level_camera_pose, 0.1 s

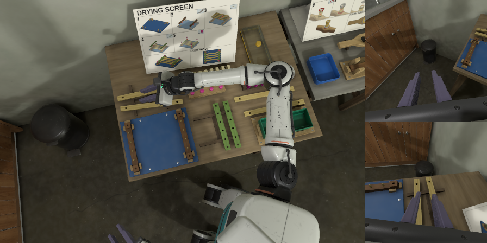R -172 1031 377, -71 71 5, 8 0 100, 30. L -231 946 -150, -58 68 45, 61 0 79, 31. Base. Camera 1921, -1 97 25, 100 1 0
R457758344429571505508500600030 L442737213442568545561500579031 B500500500

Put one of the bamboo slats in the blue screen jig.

R459758350430571495493500600030
